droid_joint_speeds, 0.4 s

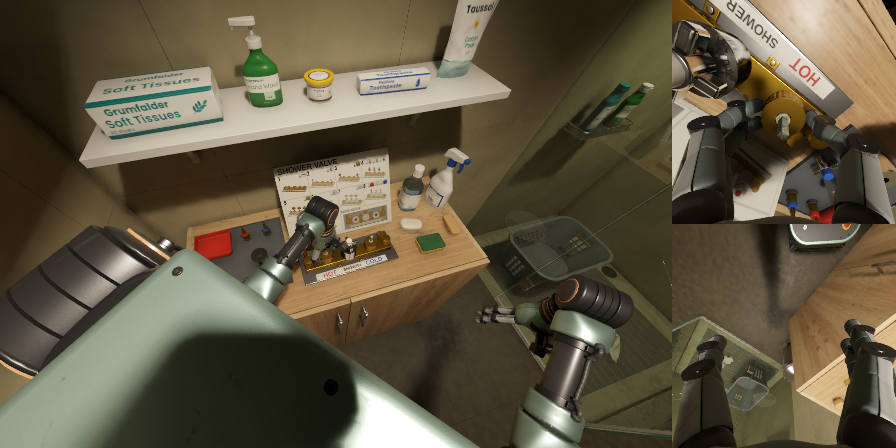R joints 11 4 103 4 -114 -89, 461 -257 1013, 0 0 -100, 0 100 0, 126, tips 0 -75 146, 12 74 147, -12 74 147. L joints 5 9 91 9 -96 -4, 445 288 913, 0 0 -100, -100 8 0, 43, tips 0 31 145, 12 -29 146, -12 -30 146. Torso joints 909. Base. Head 32 54. Camera 115 39 1661, 50 31 -81, 53 -85 0

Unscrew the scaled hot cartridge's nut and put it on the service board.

[0.00, 0.00, 0.00, 0.00, 0.00, 0.00, 0.00, 0.000, 0.000, 0.000, 0.000, 0.000, 0.000, 0.000, 0.000, 0.000, 0.00, 0.00, 0.00, -0.01, 0.00, -0.06, 0.80, 0.000, -0.026, -0.007, 0.000, 0.015, -0.004, 0.000, 0.015, -0.004, 0.000, 0.000, 0.000, 0.000, 0.00, 0.00]
